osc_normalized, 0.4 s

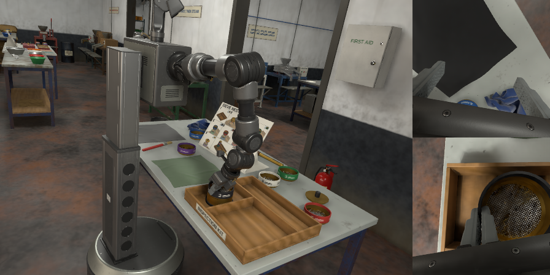R 37 -546 75, -7 50 -86, 99 13 0, 4. L 319 379 203, 0 0 -100, 87 50 0, 110. Base. Camera -649 -1288 654, 60 72 -34, 79 -60 12

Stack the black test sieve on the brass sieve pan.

[0.004, 0.002, -0.025, 0.000, 0.000, 0.000, 1.00, 0.000, 0.000, 0.000, 0.000, 0.000, 0.000, -1.00, 0.000, 0.000, 0.000]
